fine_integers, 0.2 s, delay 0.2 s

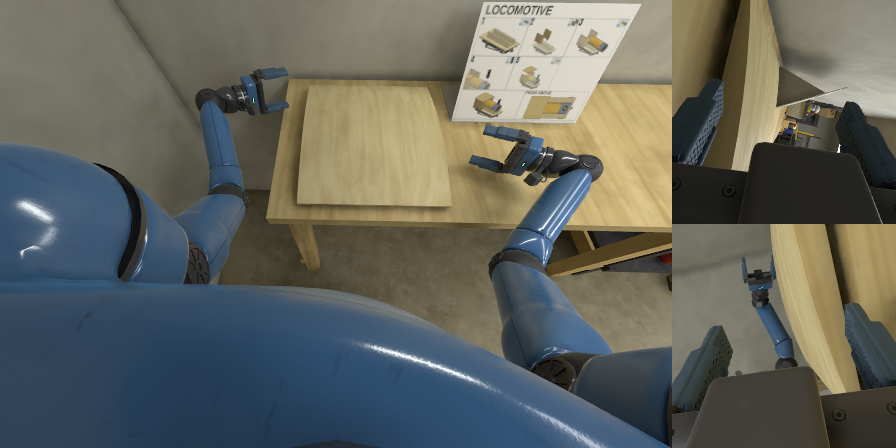R 650 -239 889, 24 96 -16, -4 -16 -99, 94. L 719 371 890, 72 -67 -17, 12 -11 99, 94. Base. Camera 89 17 1391, 41 12 -91, 28 -96 0
65042,-23942,88903,-17242,2110,-1799,9373,71945,37102,89000,16281,7076,5956,9383,0,0,0

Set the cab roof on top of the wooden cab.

63836,-20569,87427,-17238,2113,-1792,9373,72574,34406,87564,16282,7074,5956,9383,-22,-17,0
